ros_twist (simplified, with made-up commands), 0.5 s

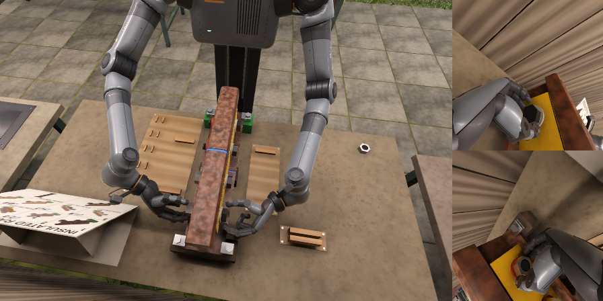R 660 -67 113, 0 100 0, 33 0 -94, 48, tips 16 13 123, 26 77 125, 6 78 124, -13 41 61. L 660 68 114, 0 -100 -1, -95 0 32, 47, tips 18 -14 123, 26 -78 124, 6 -77 124, -13 -42 60. Base. Camera 840 88 795, -51 -8 -86, -15 99 0

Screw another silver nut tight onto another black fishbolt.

right_twist: {linear: {x: -0.003, y: 0.002, z: 0.004}, angular: {x: -0.02, y: -1.59, z: 0.00}}
right_gripper: {position: 0.046}
right_thumb: {thumb_x: -0.001, thumb_y: 0.006, thumb_z: 0.002}
right_index: {index_x: 0.000, index_y: 0.000, index_z: 0.000}
right_middle: {middle_x: 0.000, middle_y: 0.000, middle_z: 0.000}
right_ring: {ring_x: 0.001, ring_y: -0.002, ring_z: 0.007}
left_twist: {linear: {x: 0.000, y: 0.001, z: -0.001}, angular: {x: 0.00, y: 1.74, z: 0.01}}
left_gripper: {position: 0.047}
left_thumb: {thumb_x: 0.000, thumb_y: 0.000, thumb_z: 0.000}
left_index: {index_x: -0.001, index_y: 0.003, index_z: 0.002}
left_middle: {middle_x: 0.000, middle_y: 0.000, middle_z: 0.000}
left_ring: {ring_x: 0.000, ring_y: 0.003, ring_z: 0.010}
cmd_vel: {linear: {x: 0.000, y: 0.000}, angular: {z: 0.000}}
